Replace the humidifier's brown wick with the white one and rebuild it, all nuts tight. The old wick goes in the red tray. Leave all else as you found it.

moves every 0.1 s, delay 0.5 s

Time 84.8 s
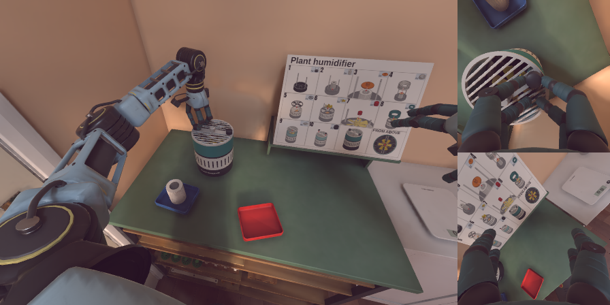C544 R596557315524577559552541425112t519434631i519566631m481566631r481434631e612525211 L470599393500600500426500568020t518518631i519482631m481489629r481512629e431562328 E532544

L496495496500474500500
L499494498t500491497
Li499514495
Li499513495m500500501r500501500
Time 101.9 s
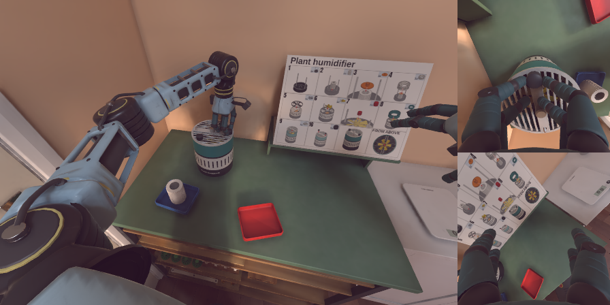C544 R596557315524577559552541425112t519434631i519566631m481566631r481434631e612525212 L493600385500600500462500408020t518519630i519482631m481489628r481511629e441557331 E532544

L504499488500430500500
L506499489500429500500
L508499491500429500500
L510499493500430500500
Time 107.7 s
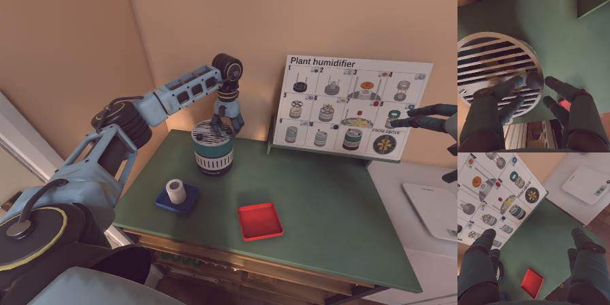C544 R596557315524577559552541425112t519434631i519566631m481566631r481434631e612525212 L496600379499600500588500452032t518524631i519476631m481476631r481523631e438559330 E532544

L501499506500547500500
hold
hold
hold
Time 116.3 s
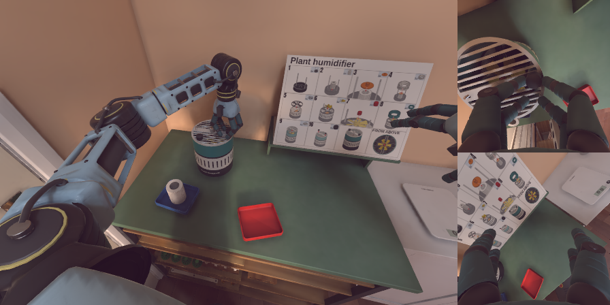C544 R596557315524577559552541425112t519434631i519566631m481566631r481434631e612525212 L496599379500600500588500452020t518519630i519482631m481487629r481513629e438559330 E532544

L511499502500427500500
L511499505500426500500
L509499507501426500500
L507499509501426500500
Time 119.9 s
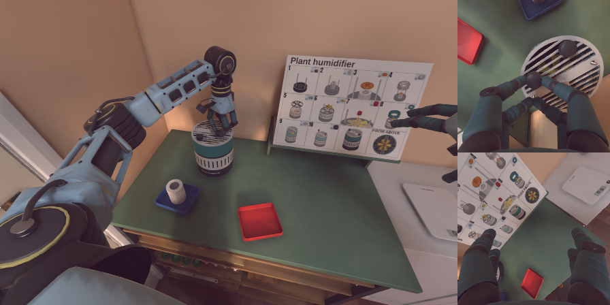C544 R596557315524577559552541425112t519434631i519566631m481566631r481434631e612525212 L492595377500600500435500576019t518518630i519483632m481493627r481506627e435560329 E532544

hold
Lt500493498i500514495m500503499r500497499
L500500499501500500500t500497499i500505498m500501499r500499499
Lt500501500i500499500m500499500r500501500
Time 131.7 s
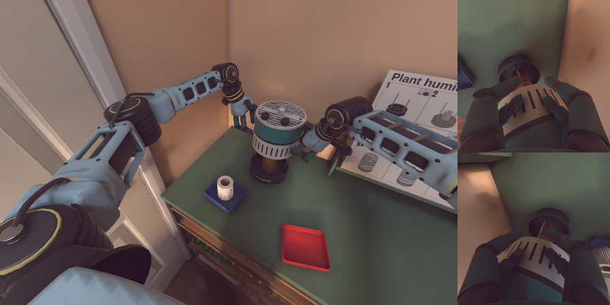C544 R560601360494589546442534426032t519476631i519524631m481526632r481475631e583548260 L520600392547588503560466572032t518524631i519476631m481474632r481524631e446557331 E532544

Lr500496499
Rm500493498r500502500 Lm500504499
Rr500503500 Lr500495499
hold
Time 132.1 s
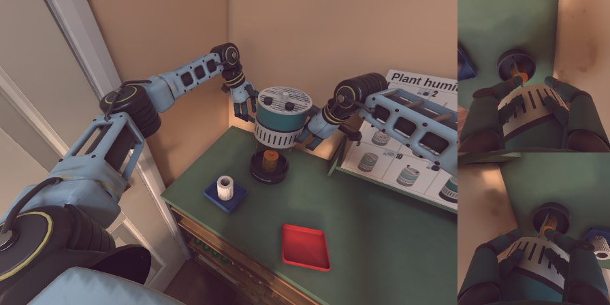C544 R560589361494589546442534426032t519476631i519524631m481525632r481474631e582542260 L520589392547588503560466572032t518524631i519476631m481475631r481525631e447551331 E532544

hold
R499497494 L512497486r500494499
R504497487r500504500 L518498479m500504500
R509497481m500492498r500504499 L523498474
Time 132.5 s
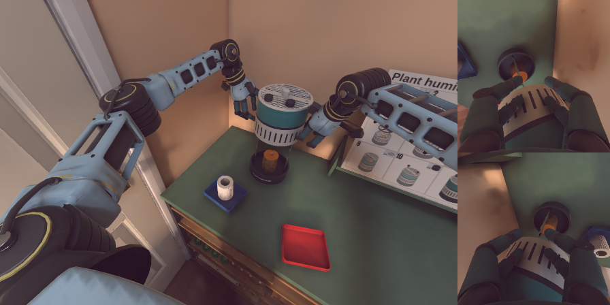C544 R560588360494588546442534426032t519476631i519524631m481525631r481474631e582540260 L520588392547588503560466573032t518524631i519476631m481476631r481526631e447550331 E532544

R511497479 L524497472r500493499
R511498479 L524497471m500505500
R511498480 L523498472
R511498481m500491499r500505499 L523498472
R511497480 L523498472m500506499
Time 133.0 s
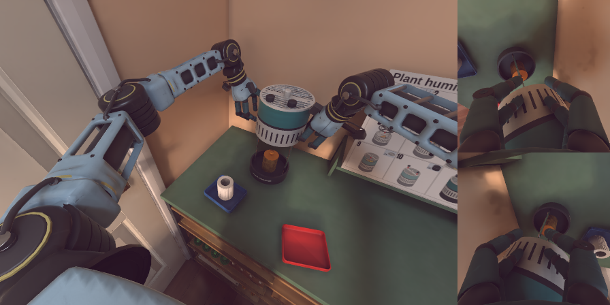C544 R561588359494588546442534427032t519476631i519524631m481525631r481475632e585540258 L522588390547588503560466573032t518524631i519476631m481475631r481526631e447550330 E532544

R511497480 L524498471
R511497480r500505499 L524498471m500507499r500494499
R512497480m500491498 L524498471
R511497480r500506499 L524497472
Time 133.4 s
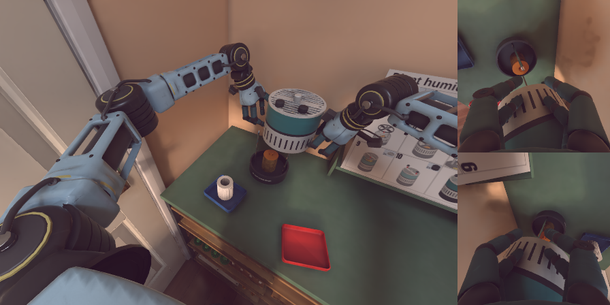C544 R567588351494588547441535427032t519476631i519524631m481525631r481475631e593538252 L528587384547588503560466572032t518524631i519476631m481474631r481524631e445550331 E532544

R511497481 L523498472m500507499
R511498481m500490498 L523498472m500508499
R511498481 L523498472
R511498481r500507499 L523497471m500508498r500493499
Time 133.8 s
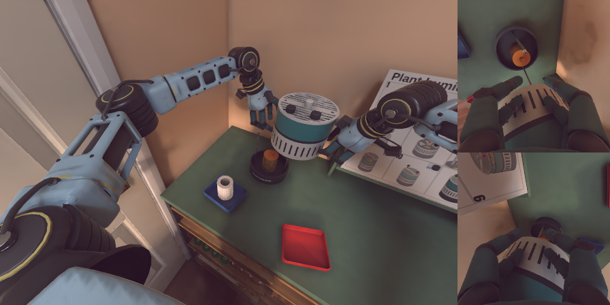C544 R573588344494588547441535427032t519476631i519524631m481525631r481475631e600538245 L533588376547588503560466572032t518524631i519476631m481475631r481524631e445550331 E532544

R511497480 L523497472
R511497480 L523497471
R511497481501501502500 L523498472m500509498
R511498481 L523498472
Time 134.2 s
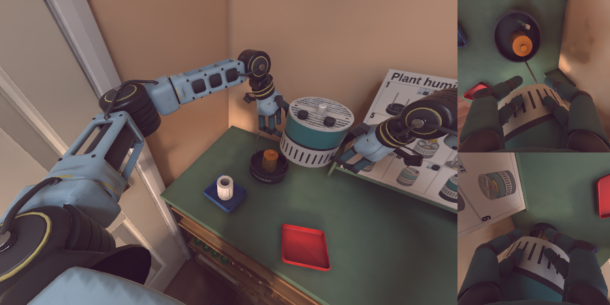C544 R579588337494588547441534427032t519476631i519524631m481525631r481475631e606538238 L539588369547588503560466572032t518524631i519476631m481475631r481524631e447550331 E532544

R511498481m500490497r500508498 L523498472r500493498
R510498481501501501500 L522498472
R510498481m500489497 L522498472
R510497481e506501481 L522498472m500510498
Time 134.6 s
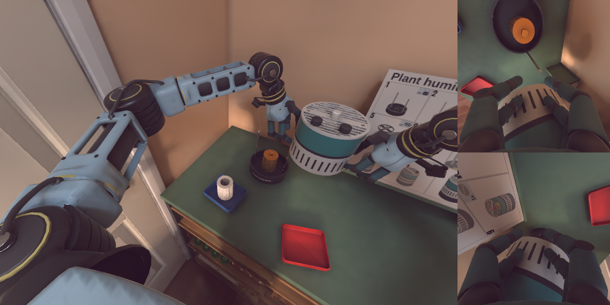C544 R585588330494588547441534427032t519476631i519524631m481525631r481475631e610538230 L546587362547588503560466572032t518524631i519476631m481475631r481524632e449549331 E532544

R511497482r500509498e505500482 L522498472
R511497482 L522498472
R510498482 L522498472
R510498481 L522498472m500510498r500492498
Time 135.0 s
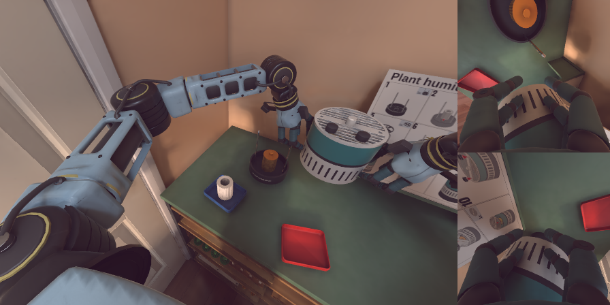C544 R591588322493588547441534427032t519476631i519524631m481525631r481475631e614539222 L552587355547588503560466572032t518524631i519476631m481475631r481525631e453549331 E532544

R510498481 L522498472499501498500
R510498482r500510498 L521498472m500511498
R510498482 L521498472
R510498482 L521498472
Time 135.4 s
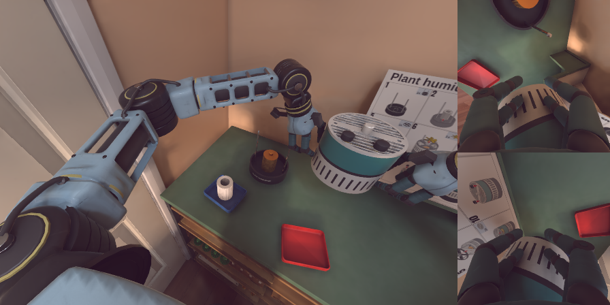C544 R597588315494588547441534427032t519476631i519524631m481525631r481475631e616540214 L558588348547588503560466572032t518524631i519476631m481475631r481525631e457548331 E532544

R510498482m500488498 L521497472
R510498482 L521497472e521494494
R510498482 L521498473
R510498482501501501500r500510497 L521499473
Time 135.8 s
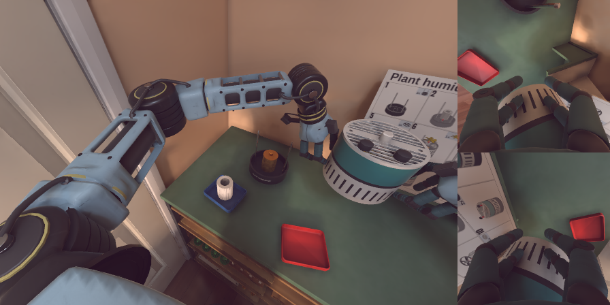C544 R603588308494588547440534427032t519476631i519524631m481525631r481475631e618542206 L564588340547588502561466572032t518524631i519476631m481475631r481525631e462548330 E532544

R509500483 L521501473m500512497r500491497
R509503484m500487497r500511497 L520503474
R507507486 L518507476
R505511488 L516510478
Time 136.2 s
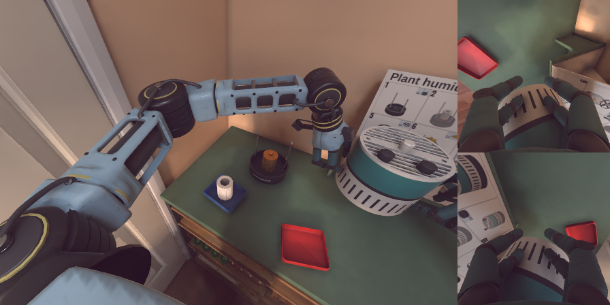C544 R609588301494588547440534427032t519476631i519524631m481525631r481475631e618544198 L570588333547588502561466572032t518524631i519476631m481475631r481525631e467547329 E532544

R503514491 L514514481r500491498
R501517493 L511516483
R498518496 L509518487m500512497
R496519499m500487496 L507519489
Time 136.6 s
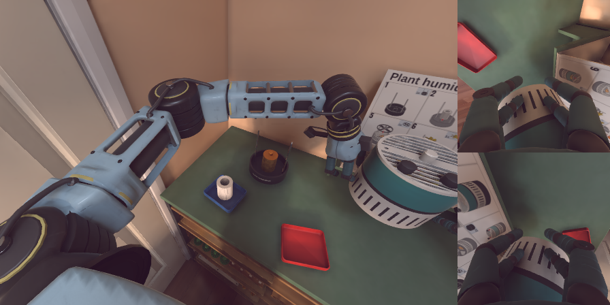C544 R614589294494588547440534428032t519476631i519524631m481525632r481476631e618546191 L575589326547588502561466572032t518524631i519476631m481475631r481524631e473546327 E532544

R494519501 L505520492
R493520502m500486496r500510498 L504520493
R493519503 L503519493
R493520503 L503519493r500490498
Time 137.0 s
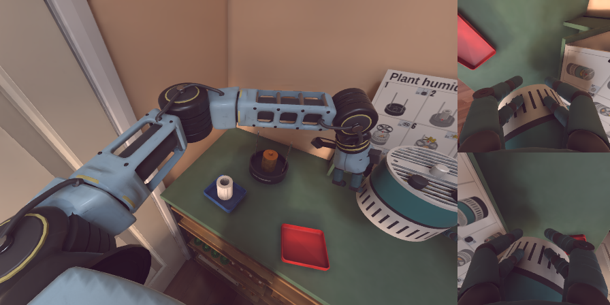C544 R618594289494588547440534428032t519476631i519524631m481525632r481476631e617548187 L579593322547588502561466571032t518524631i519476631m481475631r481525631e477548326 E532544

R493519504 L503519494m500513497
R493520504 L504519494
R492519504e501500507 L503519494
R492519503r500511498 L503520494
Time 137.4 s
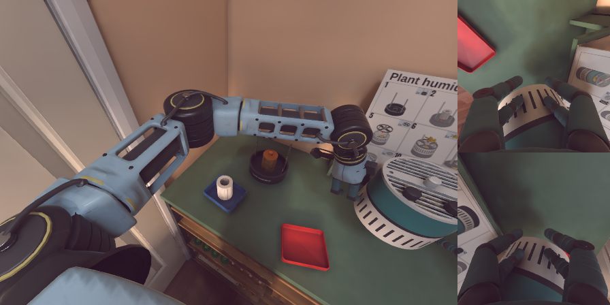C544 R619601288494588547440534428032t519476631i519524631m481525631r481476631e617550185 L580601321547588502561466572032t518524631i519476631m481475631r481525631e478551326 E532544

R492518503 L503519494
R492519503 L503520494r500489498
R493519504m500486496 L504519494
R493520504 L504519494
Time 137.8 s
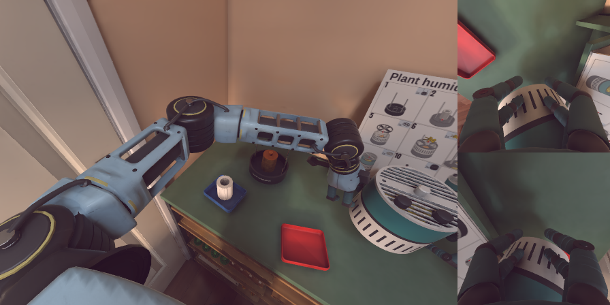C544 R619609288494588547440534428032t519476631i519524631m481524631r481476631e617552186 L580608320547588502561466572032t518524631i519476631m481476631r481525631e478554326 E532544

R493519504 L504519494
R492519503r500511497 L503519493
R492519503 L503519493r500489498
R492519504 L503519493
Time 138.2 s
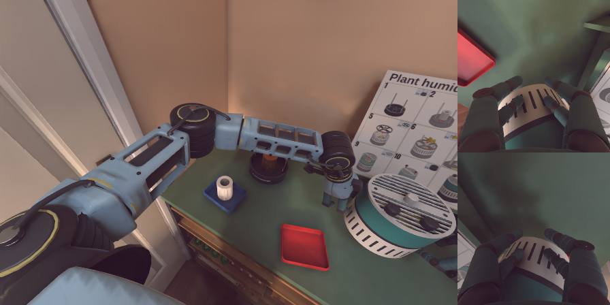C544 R619616288494588547440534428032t519476631i519524631m481524631r481476631e617553187 L580616320547588502561466572032t518524631i519476631m481476631r481525631e478558325 E532544

R493519504 L504519494
R493519504 L504519494
R493518504 L504518494r500489497
R492518504m500486496 L503518493m500514496
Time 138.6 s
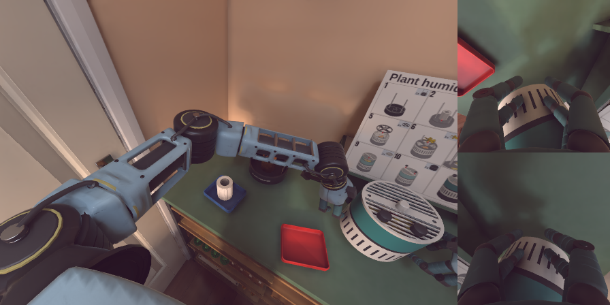C544 R619624288494588547440534428032t519476631i519524631m481524631r481476631e618554188 L580624320547588502561466572032t518524631i519476631m481475631r481525631e479562325 E532544

R493515504 L503516494
R493513504 L503514494
R493510504 L504511494
R493509504 L504509494
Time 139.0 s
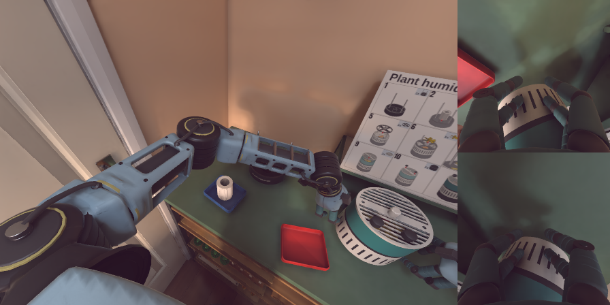C544 R619631288494588547440534428032t519476631i519524631m481524631r481476631e618556190 L580631320547588502561466572032t518524631i519476631m481475631r481524632e480565324 E532544

R493505504r500512497e501500507
Re501498506 Lm500515496
L503500494
Lr500487496
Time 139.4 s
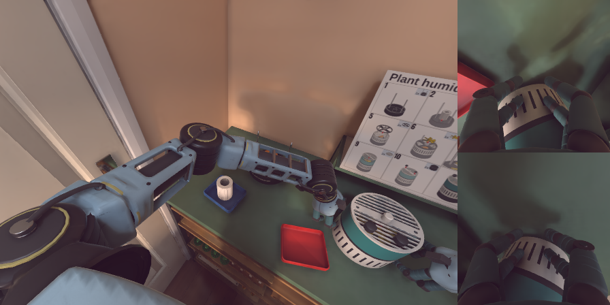C544 R619638287494588547440534428032t519476631i519524631m481524631r481476631e618558192 L580638320547588502561466572032t518524631i519476631m481475631r481524631e480569323 E532544

Rr500513496 Lm500513497
R494500504m500487497 L503500495
R497500501r500514496 L500500498
R501500497 L495499501r500486496
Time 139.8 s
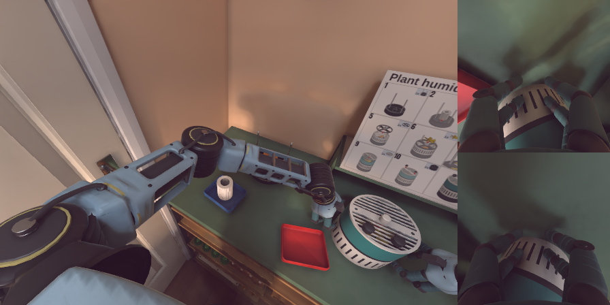C544 R620640288494588547439534428032t519476631i519524631m481523631r481475631e619558193 L581640321547588502561466572032t518524631i519476631m481476631r481525632e481570322 E532544

R505499494m500488497 L492499504m500512497r500486496
R507498492m500492498 L489499506m500507498
R505498493m500504501r500499501 L491499506m500495501r500499500
Rm500510503r500491503 Lm500489503r500508503
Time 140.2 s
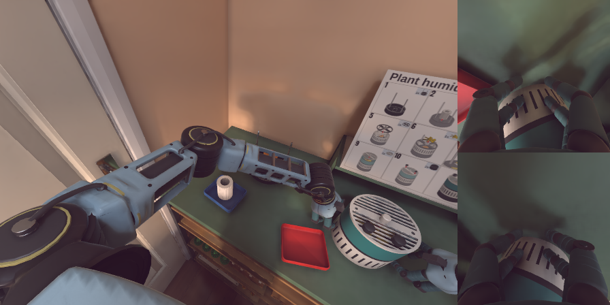C544 R620640288493588547439534428032t519476631i519524631m481523631r481475631e619557193 L580640321547588502561466572032t518524631i519476631m481477631r481526631e481570323 E532544

Rm500511503r500489503 Lm500489503r500510503
Lr500509502
hold
Rm500502500
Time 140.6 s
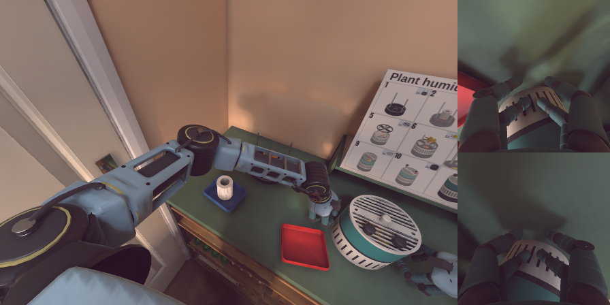C544 R621640286493588547439534428032t519476631i519524631m481512628r481487628e618558191 L578640322548588501560466572032t518524631i519476631m481488628r481513628e478570324 E532544

Lm500499500
L498499501
R498499501 L497500502
hold
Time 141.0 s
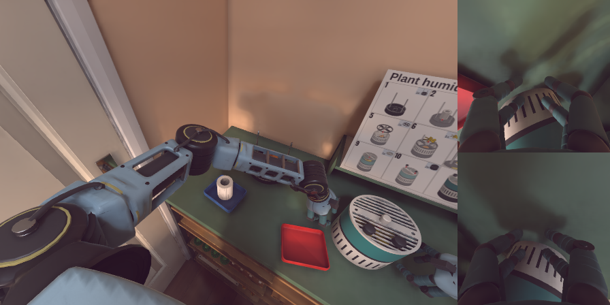C544 R622640285493588547439534428032t519476631i519524631m481522631r481477631e618558191 L578640322548588501560466572032t518524631i519476631m481477631r481522631e477570324 E532544

hold
hold
R498486499 L498485499
R498473499 L498469499e498482505
R498459499 L498453499
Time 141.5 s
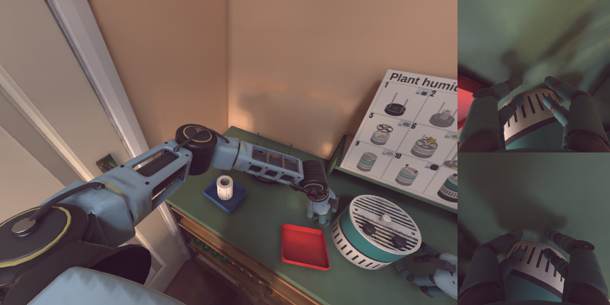C544 R622640285493588548439534428032t519476631i519524631m481524631r481477631e618558191 L577640323548588501560466572032t518524631i519476631m481476631r481524631e477570324 E532544

R498452499 L499445499
R498448500 L499441499
R498447500 L499441500
R498446500 L499446499
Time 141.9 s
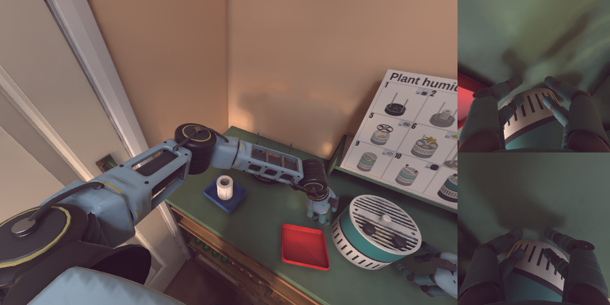C544 R622638285493588548439534428032t519476631i519524631m481524631r481476631e618557190 L577638323548588502560466572032t518524631i519476631m481476631r481524631e477569324 E532544

R498445500 L499454500
R498443500 L499470499
R498444500
R499450500
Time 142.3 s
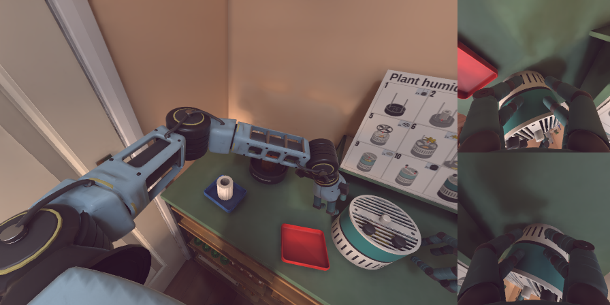C544 R622622285494588548439535428032t519476631i519524631m481524631r481476631e617555186 L577620323548588502560465572032t518524631i519476631m481476631r481524631e475561327 E532544

R499460500
R498475500
R498487500
hold
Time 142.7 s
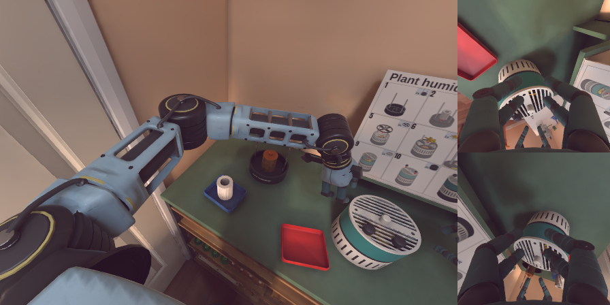C544 R621603285494588548439535428032t519476631i519524631m481524631r481476631e617552183 L577605323548588502560466572032t518524631i519476631m481476631r481524631e474553328 E532544

hold
hold
B500500501
B499499506
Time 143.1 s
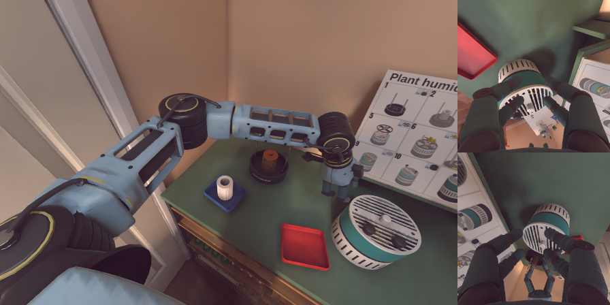C544 R621590285493588548439534428032t519476631i519524631m481524631r481476631e617549183 L577605323548588501560466572032t518524631i519476631m481476631r481524631e474553327 E532544

B498498517
B497496530
B496495543
B495494553
B495493562
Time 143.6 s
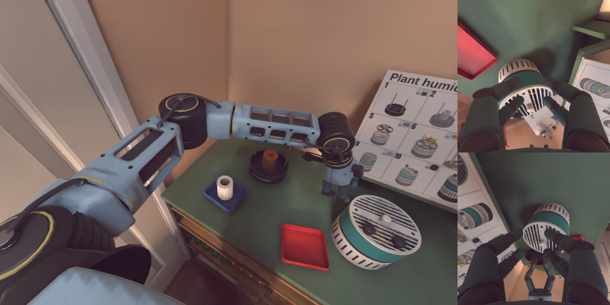C544 R621590285493588548439534428032t519476631i519524631m481524631r481476631e617549183 L577605323548588501560466572032t518524631i519476631m481476631r481524631e474553328 E532544

B494491570
B493490576
B493490579
B493491580
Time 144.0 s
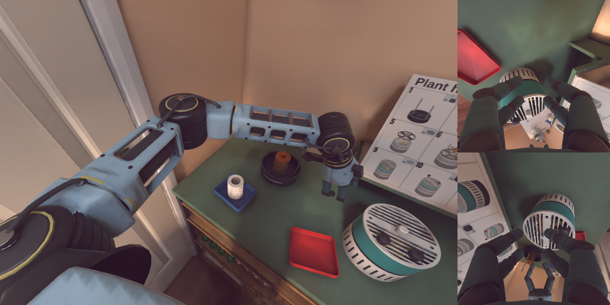C544 R621590285493588548439534428032t519476631i519524631m481524631r481476631e616549181 L577605323548588502560466572032t518524631i519476631m481476631r481524631e476553328 E532544

B493491579
B493491576
B494491571
B494492563
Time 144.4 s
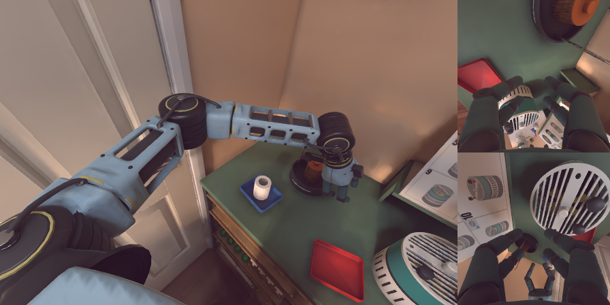C544 R621590285493588547439534428032t519476631i519524631m481524631r481476631e615549180 L577605323548588501560466572032t518524631i519476631m481476631r481524631e477553328 E532544

B495493554
B496495544
B497496532
B498498519
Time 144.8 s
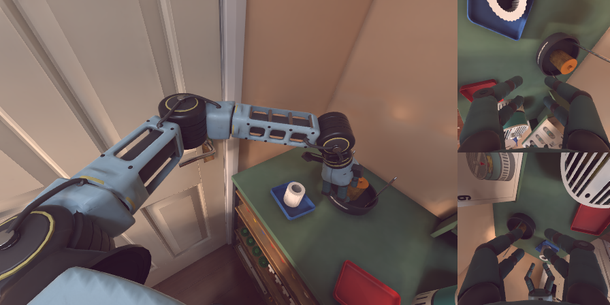C544 R621590285493588547439534428032t519476631i519524631m481524631r481476631e616549180 L577605323548588501560466572032t518524631i519476631m481476631r481524631e477553328 E532544

hold
hold
hold
hold
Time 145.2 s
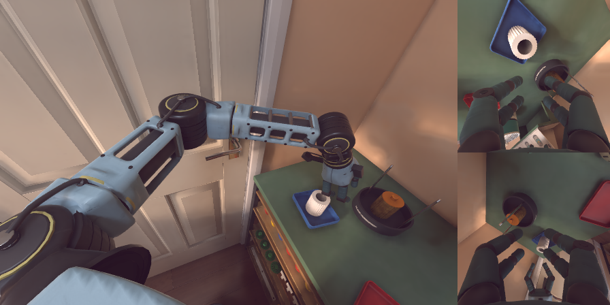C544 R621590285493588547439534428032t519476631i519524631m481524631r481476631e616549182 L577605323548588501560466572032t518524631i519476631m481476631r481524631e475553328 E532544

hold
E497500
E479499
E448498
